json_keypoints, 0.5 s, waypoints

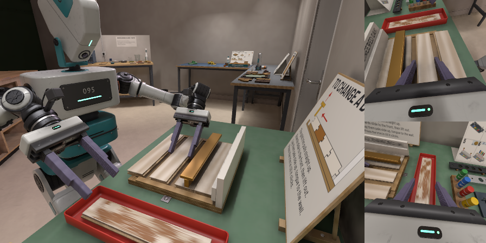R 544 -217 88, 77 17 -61, 22 -98 0, 69. L 544 78 23, 16 -72 -67, -98 -21 0, 62. Base. Camera 911 -398 368, -56 74 -36, 80 60 -1
{"right": {"points": [450.8, -238.3, 161.5, 533.8, -173.8, 88.3, 553.5, -261.0, 88.3]}, "left": {"points": [524.7, 165.3, 103.2, 503.3, 69.7, 22.5, 583.8, 86.9, 22.8]}, "base": [0.0, 0.0, 0.000]}

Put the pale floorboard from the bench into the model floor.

{"right": {"points": [450.7, -237.6, 161.4, 534.1, -173.7, 88.2, 553.2, -261.1, 88.3]}, "left": {"points": [524.8, 166.3, 100.0, 495.9, 68.4, 20.3, 591.1, 88.6, 20.3]}, "base": [-0.4, 0.0, 0.000]}
